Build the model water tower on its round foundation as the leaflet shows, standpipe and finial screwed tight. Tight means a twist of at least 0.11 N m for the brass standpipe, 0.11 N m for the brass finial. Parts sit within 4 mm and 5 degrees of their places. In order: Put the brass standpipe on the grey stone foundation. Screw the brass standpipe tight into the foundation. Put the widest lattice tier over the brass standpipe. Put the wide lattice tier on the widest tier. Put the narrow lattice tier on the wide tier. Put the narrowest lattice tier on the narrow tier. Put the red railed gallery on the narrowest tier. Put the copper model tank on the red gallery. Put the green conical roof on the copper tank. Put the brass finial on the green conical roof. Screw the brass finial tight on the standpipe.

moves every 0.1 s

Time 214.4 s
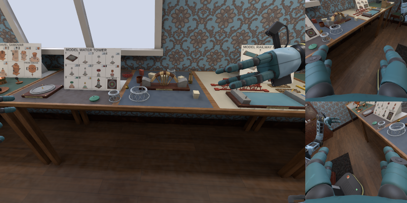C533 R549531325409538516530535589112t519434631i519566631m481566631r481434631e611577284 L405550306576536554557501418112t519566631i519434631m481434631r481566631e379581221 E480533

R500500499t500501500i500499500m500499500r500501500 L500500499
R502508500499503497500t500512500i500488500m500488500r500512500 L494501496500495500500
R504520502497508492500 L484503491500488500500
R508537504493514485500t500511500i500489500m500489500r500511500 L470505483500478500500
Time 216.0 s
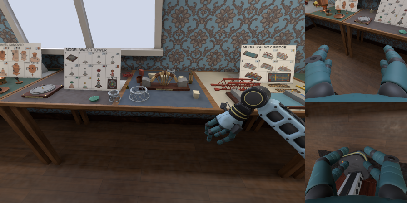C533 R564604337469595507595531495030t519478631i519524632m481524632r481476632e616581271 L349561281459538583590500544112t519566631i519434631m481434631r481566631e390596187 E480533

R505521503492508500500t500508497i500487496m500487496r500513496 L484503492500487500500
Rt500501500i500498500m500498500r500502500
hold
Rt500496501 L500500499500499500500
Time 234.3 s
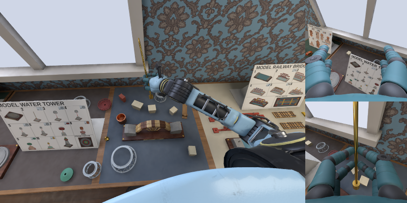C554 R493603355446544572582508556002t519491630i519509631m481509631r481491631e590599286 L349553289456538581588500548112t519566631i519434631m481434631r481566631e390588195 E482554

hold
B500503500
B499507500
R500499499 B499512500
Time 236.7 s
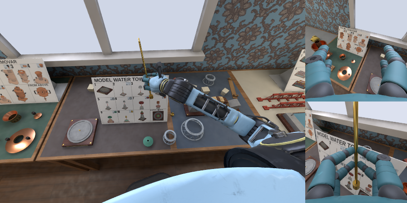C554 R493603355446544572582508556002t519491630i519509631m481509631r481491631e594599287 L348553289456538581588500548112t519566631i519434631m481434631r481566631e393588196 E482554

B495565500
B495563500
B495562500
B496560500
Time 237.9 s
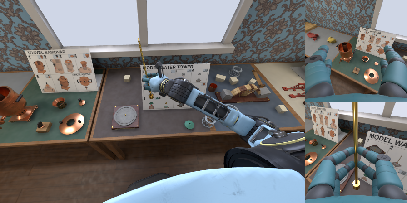C554 R494603355447544572582508556002t519490630i519509631m481509631r481491631e593599287 L349553289456538581588500548112t519566631i519434631m481434631r481566631e392588196 E482554

B498526500
B498521500
B499516500
B500512500
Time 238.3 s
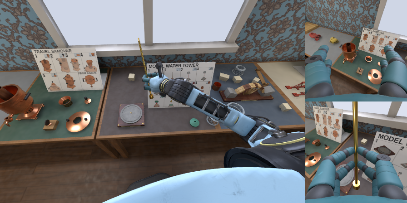C554 R494603355447544572582508556002t519490630i519509631m481509631r481491631e592599286 L349553289456538581588500548112t519566631i519434631m481434631r481566631e391588196 E482554

B500507500
hold
hold
hold
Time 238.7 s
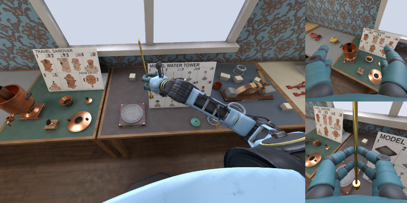C554 R493603355446544572582508556002t519490630i519509631m481509631r481491631e591599286 L349553289456538581588500548112t519566631i519434631m481434631r481566631e390588195 E482554

hold
hold
R494509498502495501500
R488521498504489502500
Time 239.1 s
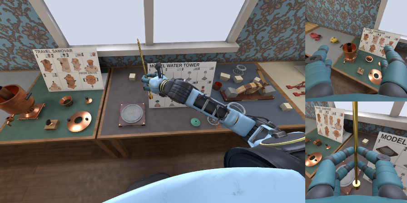C554 R492604355444543571581508558002t519490630i519509631m481509631r481491631e591599286 L348553289456538581588500548112t519566631i519434631m481434631r481566631e390588195 E482554

R480536497507483504500
R474547497510481506500
R469553496513483509500
R464555495515486511500
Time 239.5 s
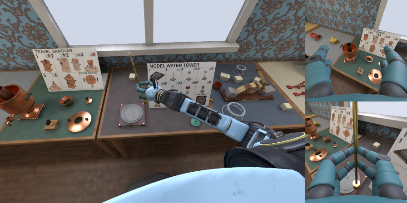C554 R482619354428531563567506574002t519490630i519509631m481509631r481491631e589602282 L348553289456538581588500548112t519566631i519434631m481434631r481566631e389588195 E482554

R461554491517492513500
R460552486518497514500
R465545482517502513500
R472537481514504510500
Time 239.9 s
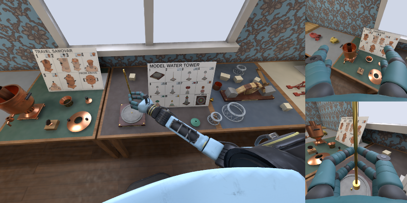C554 R469635351423506564564501577002t519490630i519509631m481509631r481491631e570615268 L349553289456538581588500548112t519566631i519434631m481434631r481566631e390588195 E482554

R483524485509504507500
hold
R498504497
R501501499500501500500
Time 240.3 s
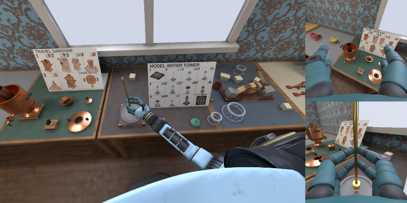C554 R466639349425499566566500575002t519490630i519509631m481509631r481491631e558619259 L349553289456538581588500548112t519566631i519434631m481434631r481566631e390588195 E482554

hold
R501499499
hold
R501501500
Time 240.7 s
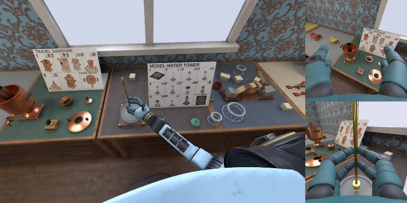C554 R466639349425499566566500575002t519490630i519509631m481509631r481491631e558619259 L349553289456538581588500548112t519566631i519434631m481434631r481566631e390588195 E482554

R501503500
R501505500
R501505499
R502506499499500500500
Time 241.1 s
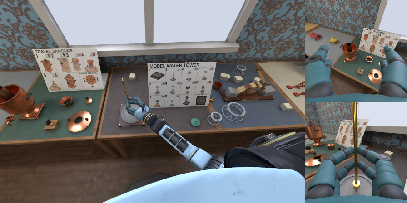C554 R466641349425499566566500575002t519490630i519509631m481509631r481491631e557619259 L349553289456538581588500548112t519566631i519434631m481434631r481566631e390588195 E482554

R502506499
R501506500
R501506500
R501506499
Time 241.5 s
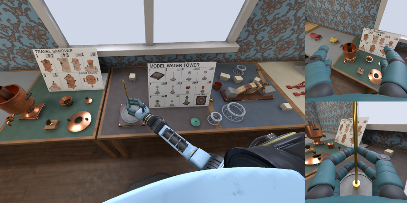C554 R466643349425500566566500575002t519490630i519509631m481509631r481491631e557619259 L349553289456538581588500548112t519566631i519434631m481434631r481566631e390588195 E482554

R501505499
R501505499
R501505499
R501505499
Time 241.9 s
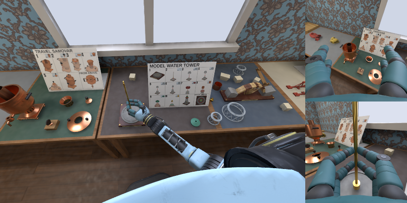C554 R466645349425500566566500575002t519490631i519509631m481509631r481491631e556619259 L349553289456538581588500548112t519566631i519434631m481434631r481566631e390588195 E482554

R501505500
R501505500
hold
hold
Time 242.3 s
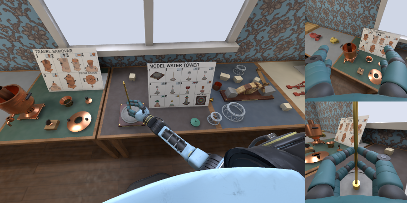C554 R466647349425499566566500575002t519491630i519509631m481509631r481491631e555619260 L348553289456538581588500548112t519566631i519434631m481434631r481566631e389588195 E482554

hold
R501502499
R501499500
R501499499
hold
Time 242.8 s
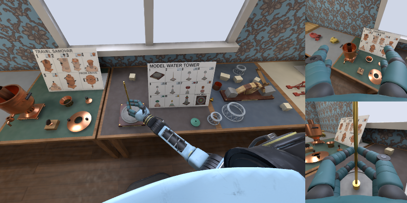C554 R466646349425500566566500575002t519491630i519509631m481509631r481491631e555619260 L348553289456538581588500548112t519566631i519434631m481434631r481566631e390588195 E482554

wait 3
R500500499t500509496i500484492m500486493r500515493
Rt500503499i500495498m500496498r500504498
Rt500499500i500501500m500501500r500499500
Rt500496500i500503500m500503500r500496500
Rt500494500i500506500m500505500r500494500
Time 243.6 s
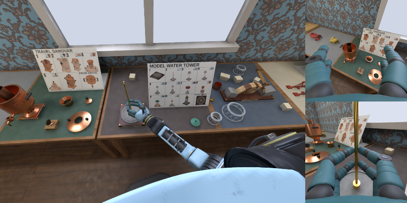C554 R466647349425500566566500575007t519488631i519512631m481512631r481489631e555619260 L348553289456538581588500548112t519566631i519434631m481434631r481566631e390588195 E482554

Rt500487500i500512499m500512500r500488500
Rt500490500i500512499r500490500
Rt500494500i500507500m500507500
R502499499r500497500
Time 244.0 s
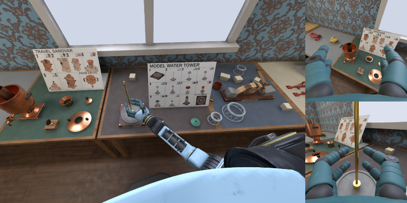C554 R466647349425500566566500575028t519478631i519523631m481522631r481478631e555619260 L349553289456538581588500548112t519566631i519434631m481434631r481566631e390588195 E482554

hold
hold
hold
R502490499496500496500
R504480499491500490500
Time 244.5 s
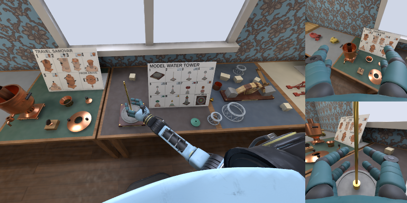C554 R467644349425506566566500575028t519478631i519523631m481522631r481478631e559618260 L349553289456538581588500548112t519566631i519434631m481434631r481566631e390588195 E482554

R505465499486500484500
R507456498481500479500
R506451496478500476500
R506452494477500474500
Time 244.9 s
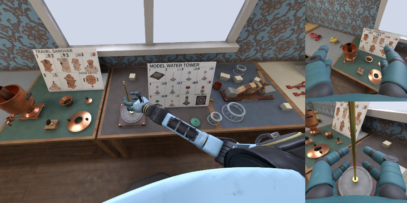C554 R468631349430534563567500574028t519478631i519522631m481522631r481478631e570615271 L349553289456538581588500548112t519566631i519434631m481434631r481566631e390588195 E482554

R505453494477498473500
R504454495478496472500
R503458497482490468500
R503463500486483465500
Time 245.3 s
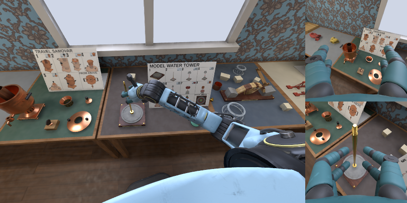C554 R469618347445569548562495578028t519478631i519522631m481522631r481478631e569605291 L349553289456538581588500548112t519566631i519434631m481434631r481566631e390588195 E482554

R503468502490477463500
R503471504492472463500t500504500i500495500m500495500r500504500
R502477505494467467500
R501482506495463473500i500495500r500504500
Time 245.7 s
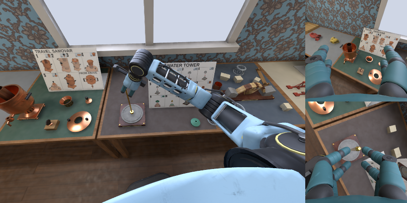C554 R471610348467590527528482594021t519481631i519519631m481518631r481481631e557591307 L349553289456538581588500548112t519566631i519434631m481434631r481566631e390588195 E482554

R499488506496460478500t500501500i500497499m500498499
R499491507497458481500t500506498i500490497m500491497r500509497
R498493507497457483500t500502500i500496499m500496499r500503499
R498493507497457484500t500506498i500490497m500490497r500510497
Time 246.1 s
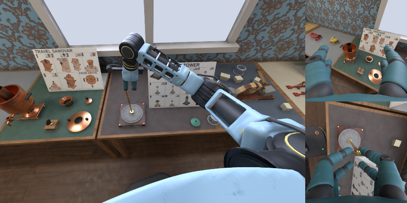C554 R470608350480597510476485596012t519485630i519513630m481513629r481486629e548580314 L349553288456538581588500548112t519566631i519434631m481434631r481566631e390588195 E482554

R498493507497457484500t500500501i500499500m500500501r500501500
R498494506497458484500t500498501i500504502m500504502r500497502
R498494505498463486500i500506502
R499495503499471489500t500498501
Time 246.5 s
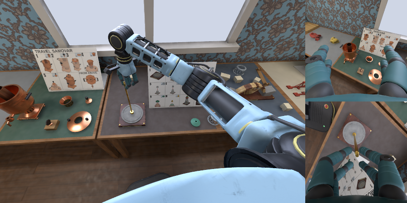C554 R469606352495600501433496575015t519484631i519515631m481515631r481485631e539570316 L349553288456538581588500548112t519566631i519434631m481434631r481566631e390589195 E482554

R501497502499482493500i500502501
R501498501500491497500
R502499500
hold
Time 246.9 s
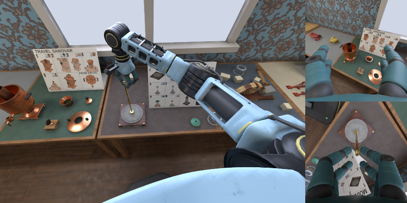C554 R469606353500600500425500566017t519484631i519517632m481516631r481484631e535567316 L349553288456538581588500548112t519566631i519434631m481434631r481566631e390588195 E482554

R502500499500500500500
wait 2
R501499499
R500499499
R499499499
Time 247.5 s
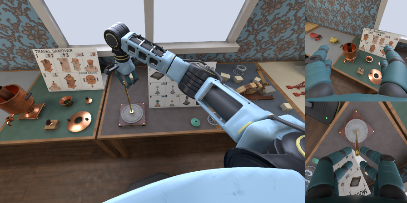C554 R469606353500600500425500566017t519484631i519517632m481516631r481484631e535567316 L349553288456538581588500548112t519566631i519434631m481434631r481566631e390589195 E482554

R499499498t500505500i500494500m500495500r500505500
hold
Rt500505500i500494500m500495500r500505500
R501500499t500505500i500493500m500495500r500505500
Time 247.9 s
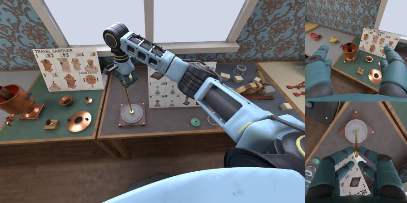C554 R469606353500600500425500566007t519488631i519512632m481511631r481489631e534567316 L349553288456538581588500548112t519566631i519434631m481434631r481566631e390589195 E482554

Rt500505500i500498499m500495500r500505500
Rt500503500m500495500r500505500
Rt500500499m500495500r500505500
Rt500506497i500487495m500492496r500508496
Rt500512494i500478490m500484491r500516491
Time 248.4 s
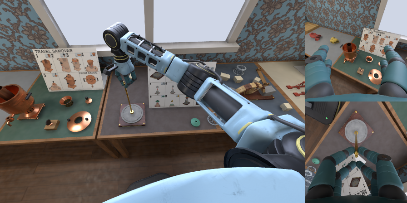C554 R469606353500600500425500566004t519490631i519510631m481506631r481494631e534567316 L349553288456538581588500548112t519566631i519434631m481434631r481566631e390589195 E482554

Rt500517492i500473486m500478486r500522486
R503499497500513500500
R506499494500536500500m500480488e504504500
R507499491500556500500r500520488e505508499
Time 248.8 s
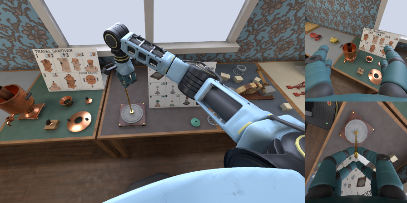C554 R469606352500600500443500582002t518491631i519509631m481505630r481495630e535568315 L349553288456538581588500548112t519566631i519434631m481434631r481566631e390589195 E482554

R506499489500568500500e505508499
R504499488500572500500e506505500
R502499487500573500500e505499502
R499499487500573500500e504494503
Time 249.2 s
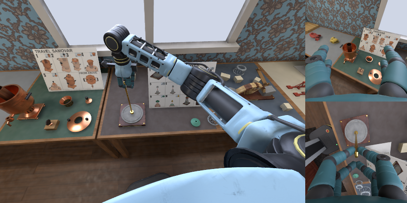C554 R470606348500600500522500598002t518492631i519509631m481505630r481495630e537570315 L349553288456538581588500548112t519566631i519434631m481434631r481566631e390589195 E482554

R497499488500573500500e499496501
R495499489500574501500e497498500
R493499491500574501500e494498499
R491499493500574501500e490500497
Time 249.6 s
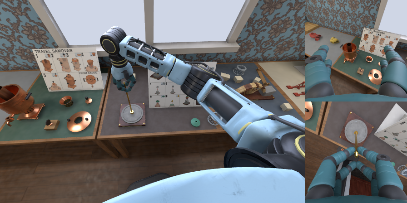C554 R468606345500600500588500547002t519491631i519509631m481505630r481495630e537569316 L349553288456538581588500548112t519566631i519434631m481434631r481566631e390589194 E482554

R490499495500573500500e487502494
R492499496500560500500t500508496i500487494m500489494r500511494
R496499497500536500500t500501500i500501500m500501500r500501500
R501499497500502500500t500498500i500502500m500502500r500498500
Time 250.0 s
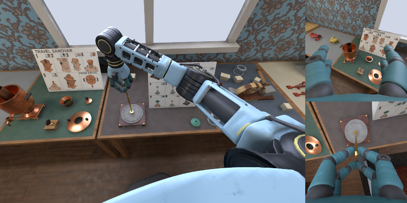C554 R465606344500600500599500487004t519490631i519511632m481507631r481494630e533570314 L349553288456538581588500548112t519566631i519434631m481434631r481566631e390589194 E482554

R507499498500467501500t500496500i500504500m500504500r500496500
R511499500500443500500t500493500i500506500m500507500r500492500
R513500503500430500500i500505499m500507500r500492500
R512500506500426500500t500497500i500503499m500506500e511490506
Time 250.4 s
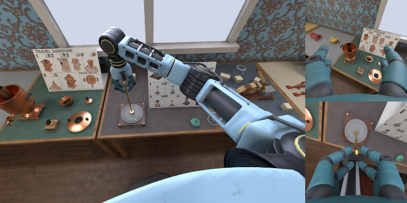C554 R468606345500600500588500548016t519484631i519516631m481513631r481487631e536569316 L349553289456538581588500548112t519566631i519434631m481434631r481566631e390589195 E482554

R510500508500425500500e510488506
R508499509500425500500
R506499509500425500500
R505499511500425500500
